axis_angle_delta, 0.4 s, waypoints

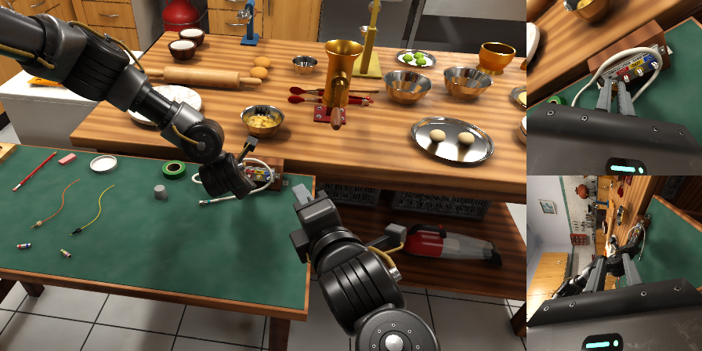R 513 37 258, 40 88 -25, 21 -36 -91, 30. L 595 349 54, 54 54 -64, 22 -83 -51, 11. Camera 194 -265 683, 47 60 -65, 80 -60 2

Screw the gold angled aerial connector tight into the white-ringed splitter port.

right position: 0.0 0.0 0.0
left position: -0.1 0.1 -0.1; rotation: 0.55 0.54 -0.64 51.0; gripper: 0.5
